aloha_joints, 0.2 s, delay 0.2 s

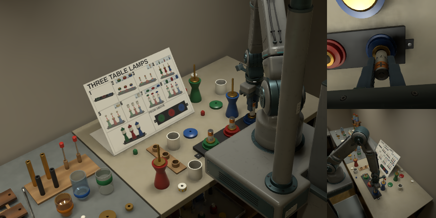R joints 36 39 0 132 0 9 -36, 352 -212 868, 0 0 -100, -1 -100 0, 20. Torso joints 607. Base. Camera -610 907 1899, 67 -47 -57, -62 -78 -7
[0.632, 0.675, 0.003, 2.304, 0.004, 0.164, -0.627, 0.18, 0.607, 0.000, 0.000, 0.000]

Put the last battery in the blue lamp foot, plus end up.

[0.631, 0.684, 0.003, 2.301, 0.004, 0.157, -0.626, 0.09, 0.607, 0.000, 0.000, 0.000]
